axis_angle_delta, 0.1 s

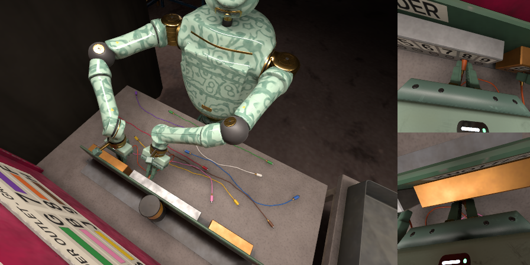R 573 -205 61, 24 0 -97, 0 -100 0, 12. L 566 -49 62, 62 0 -79, 0 -100 0, 12. Base. Camera 691 236 842, -47 -23 -85, -50 86 4

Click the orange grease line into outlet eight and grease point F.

right position: -0.3 0.0 -0.1; rotation: 0.01 1.00 -0.02 0.6; gripper: 2.4
left position: -0.3 0.0 0.0; rotation: 0.03 1.00 0.00 1.0; gripper: 2.4
base: 0.0 0.0 0.0
